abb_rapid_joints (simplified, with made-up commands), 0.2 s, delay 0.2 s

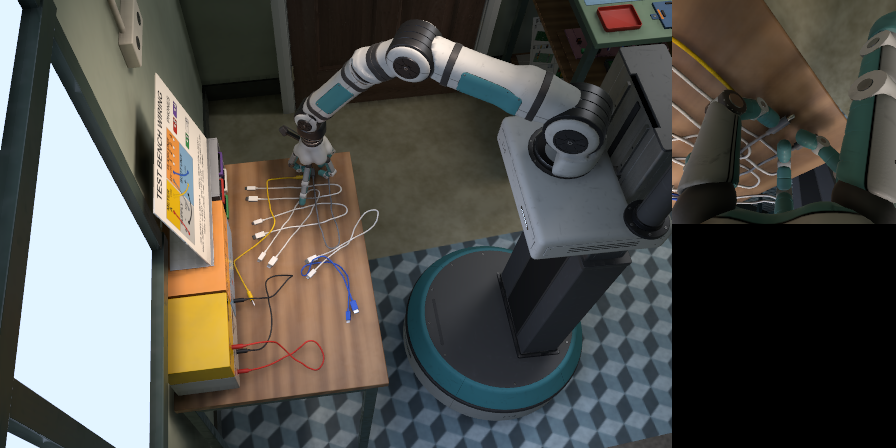R joints 29 76 72 0 32 154, 583 -295 793, 0 0 -100, -100 6 0, 29, tips 0 -22 133, 112 -36 130, 13 18 133, -13 18 133, -113 -36 129. Torso joints 849. Base. Camera 628 781 2360, -5 -49 -87, -99 11 0
MoveAbsJ [29.5,75.5,72.3,-0.1,32.3,154.2], v10, fine, tool0;
g_MoveTo 28.7;
Set_thumb [0.0,-22.3,132.9];
Set_index [111.8,-36.1,130.2];
Set_middle [13.4,17.9,132.6];
Set_ring [-13.0,18.3,132.8];
Set_little [-112.8,-36.1,129.1];
Set_torso [849.0];
Set_base [0.0,0.0,0.0];

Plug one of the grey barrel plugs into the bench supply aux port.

MoveAbsJ [29.5,77.4,70.7,0.0,31.9,154.2], v40, fine, tool0;
g_MoveTo 29.1;
Set_thumb [0.0,-22.3,133.0];
Set_index [113.5,-36.7,129.3];
Set_middle [13.4,17.5,132.7];
Set_ring [-12.8,18.7,132.6];
Set_little [-112.4,-36.0,129.5];
Set_base [0.2,0.0,0.0];
